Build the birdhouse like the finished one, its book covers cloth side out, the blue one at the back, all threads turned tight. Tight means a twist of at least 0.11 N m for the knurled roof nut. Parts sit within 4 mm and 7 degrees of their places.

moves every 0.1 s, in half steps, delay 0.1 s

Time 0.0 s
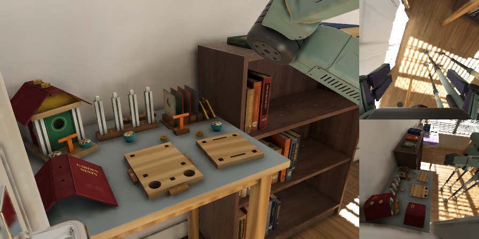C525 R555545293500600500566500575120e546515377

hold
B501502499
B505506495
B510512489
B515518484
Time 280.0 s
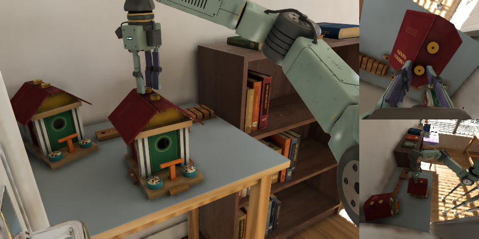C525 R477550419500600500456500410034e559524402

hold
hold
R500502500500550500466e505486496
R500502500500600500500
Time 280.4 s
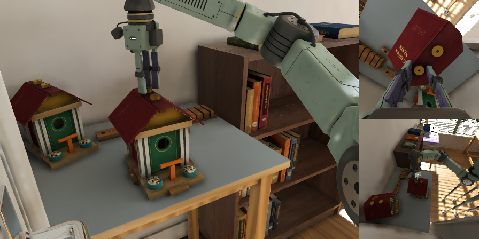C525 R477550419500600500457500410034e559523402

R500498500500622500500e506478492
R500500500500622500500e508476491
R501500502500622500500
R501500502500622500500e508476491
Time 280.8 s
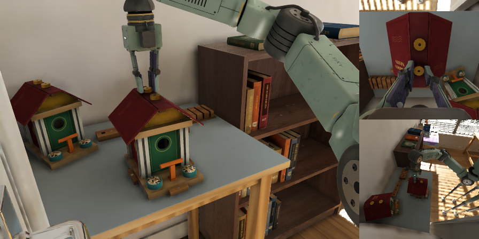C525 R477550418500600500403500475023e560519400

R500500500500622500500
R500500500502622499500e507472486
R500500500500624500500
R501500502500624500500
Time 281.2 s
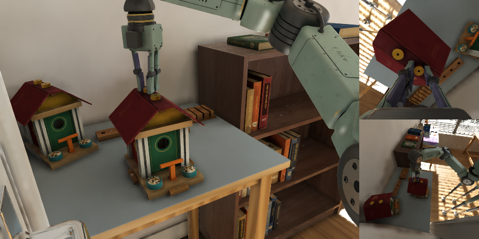C525 R477550419500600500414500551023e561515399

R501500502500622500500
R500500500500622500500e498502501
R500500500500622500500
R500500500500624500500e500500500
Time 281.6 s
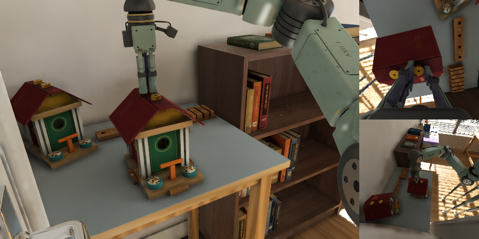C525 R477550419500600500498500600023e562512398

R500500500500622500500e498504501
R500500500500622500500
R500500500500624500500e498502501
R499500498500622500500
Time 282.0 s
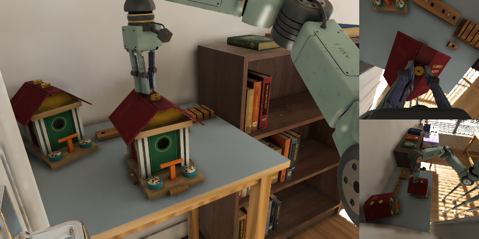C525 R477550419500600500577500564023e562513398

R499500498500622500500e498502501
R500500500500622500500
R500500500500622500500e502500499
R500500500500624500500e501502502
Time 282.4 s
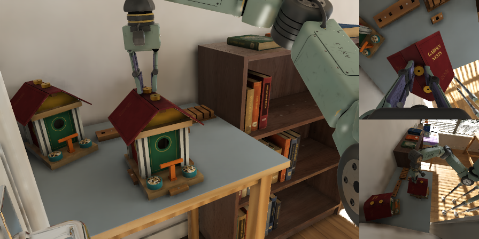C525 R477550419500600500600500492023e562512397

R500500500500620500500e500504503
R499500498500624500500e501504502
R500500500500622500500
R500500500500614500500
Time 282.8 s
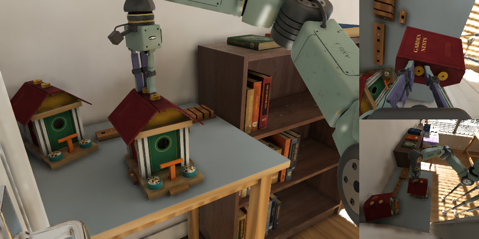C525 R477550419500600500546500411023e562512397

R500500500500574500500
R500500500500528500500
hold
hold
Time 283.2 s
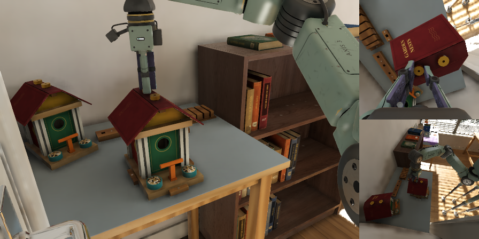C525 R477550419500600500504500400023e562511397

R500500500500450500511e500506503
R500500500500400500500
R500500500500380500500e496526514
R498502501500378500500
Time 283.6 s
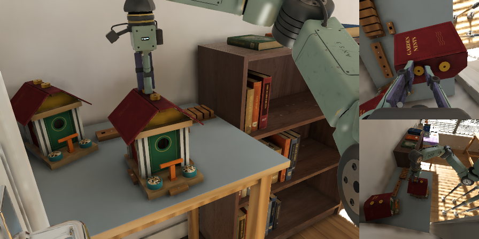C525 R477550419500600500548500412032e562514398

R500500500500378500500e494524511
R500500500500378500500
R500500500500376500500e492522509
R500502500500378500500
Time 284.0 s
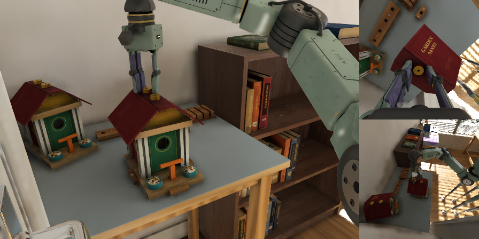C525 R477550419500600500598500482034e561520401

R500500500500376500500e491518508
R500500500502380499500
R500500500502378499500e499496498
R500502500500378500500e500492497
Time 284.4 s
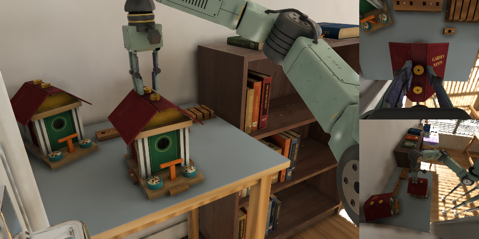C525 R477550419500600500575500566034e559522402

R500498500500378500500
R500500500500378500500e500498500
R500500500500376500500e502492499
R502498499500376500500
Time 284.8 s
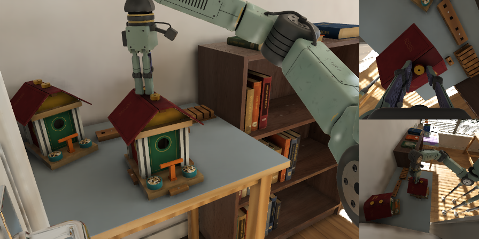C525 R477550419500600500495500600034e560522402

R500502500500378500500e500500500
R498502501500378500500e502490496
R500498500500376500500
R500500500500376500500e500502500
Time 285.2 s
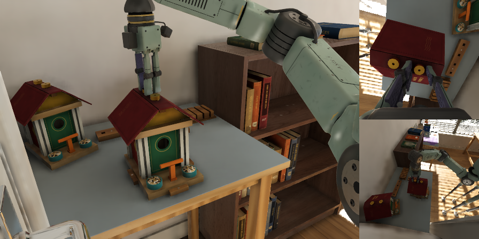C525 R477550419500600500427500568034e560522402

R500502500500376500500e503492497
R502498499500376500500
R500500500500380500500e502498499
R498502501500380500500e503492497
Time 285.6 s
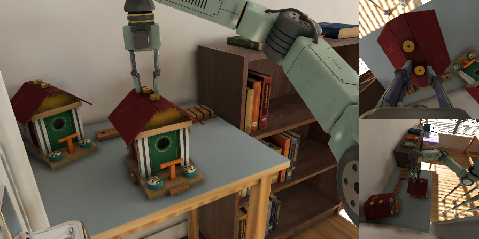C525 R477550419500600500404500474034e559523402

R500498500500376500500e500500500
R500500500500388500500
R500502500500428500500
R500500500500472500500
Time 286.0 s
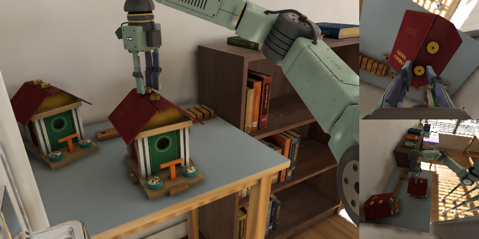C525 R477550419500600500455500411034e559524402

hold
hold
R500502500500546500466e505488496
R500500500500590500500
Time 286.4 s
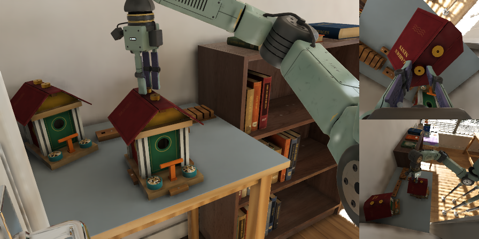C525 R477550419500600500457500410034e559524402

R500498500500610500500e508480493
R500500500500608500500
R500500500500610500500e511478491
R500500500500610500500
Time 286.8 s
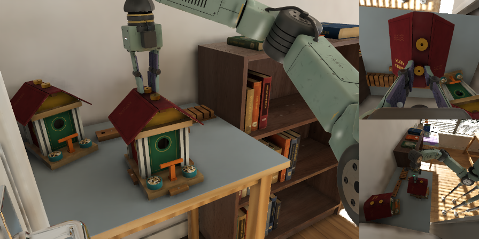C525 R477550419500600500410500457024e560521401

R501500502500608500500e508478491
R500500500500610500500
R500500500502610499500e505474488
R500500500500610500500
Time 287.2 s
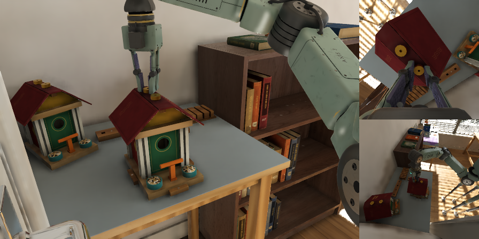C525 R477550419500600500411500545023e561515399

R500500500500608500500
R500500500500610500500e500496497
R500500500500610500500
R500500500500608500500
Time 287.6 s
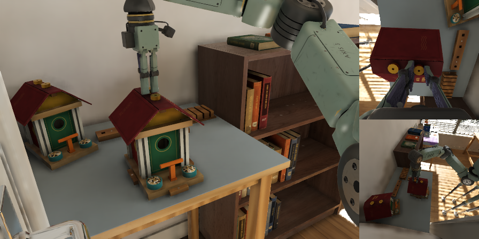C525 R477550419500600500470500595023e562513398

R500500500500608500500e500500500
R500500500500604500500
R500502500500586500500e500506503
R500500500500568500500
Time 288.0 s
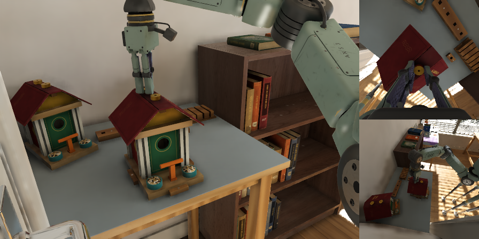C525 R477550419500600500537500593023e562512397

R500500500500558500500
R500500500500554500500
R499500498500554500500e500500500
R499500498500556500500e498512507
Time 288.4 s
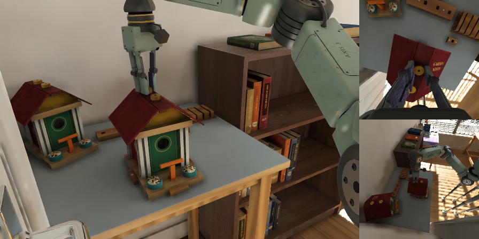C525 R477550419500600500578500563023e562512397

R500500500500554500500
R500500500500554500500
R500500500500554500500
R500500500500554500500
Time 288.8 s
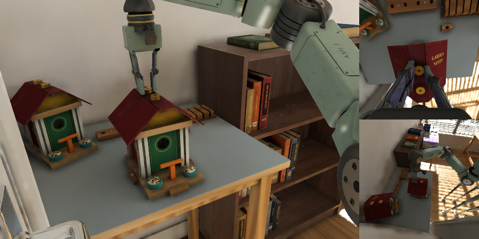C525 R477550419500600500595500532023e562513398

R500500500500554500500e501504502
R500500500500556500500
R500500500500556500500
R500500500500554500500
